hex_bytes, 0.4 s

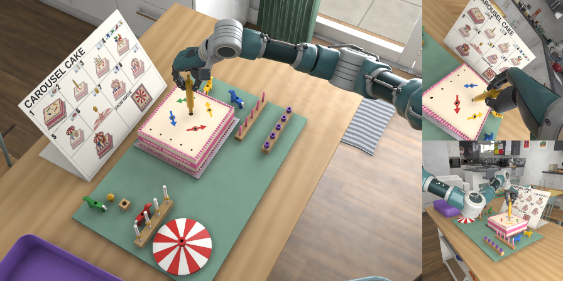R -63 930 822, 2 100 3, -93 0 36, 14, tips 16 31 124, 24 59 125, 6 61 126, -10 43 56, -22 42 51. Base. Camera 1143, 0 82 57, 100 0 0

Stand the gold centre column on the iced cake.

80E801859800800800FFB800800800800800800800800800800800800800800800800800800
